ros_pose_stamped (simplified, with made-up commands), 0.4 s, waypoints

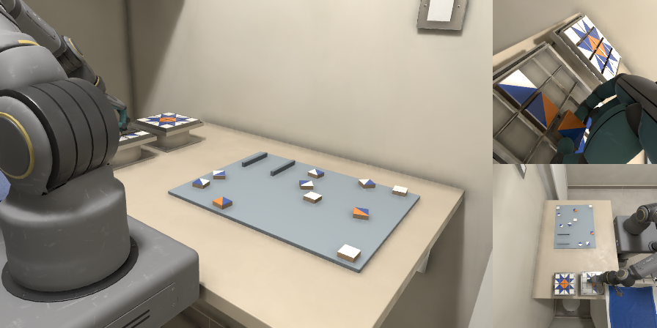R 371 379 64, 0 1 -100, 100 0 0, 12, tips 14 21 91, 15 56 92, 5 37 53. Base. Camera -129 -400 346, 74 57 -36, 62 -78 3
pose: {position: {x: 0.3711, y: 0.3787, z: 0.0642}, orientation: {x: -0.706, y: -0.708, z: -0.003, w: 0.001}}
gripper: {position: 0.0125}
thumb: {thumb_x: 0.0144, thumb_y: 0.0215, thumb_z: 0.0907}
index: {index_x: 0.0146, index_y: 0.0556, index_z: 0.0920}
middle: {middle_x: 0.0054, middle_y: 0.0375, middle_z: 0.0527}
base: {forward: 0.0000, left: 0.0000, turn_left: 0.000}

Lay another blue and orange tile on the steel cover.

pose: {position: {x: 0.3717, y: 0.3784, z: 0.0573}, orientation: {x: -0.706, y: -0.708, z: -0.003, w: 0.001}}
gripper: {position: 0.0104}
thumb: {thumb_x: 0.0144, thumb_y: 0.0215, thumb_z: 0.0902}
index: {index_x: 0.0146, index_y: 0.0551, index_z: 0.0915}
middle: {middle_x: 0.0054, middle_y: 0.0375, middle_z: 0.0526}
base: {forward: 0.0001, left: 0.0001, turn_left: -0.001}
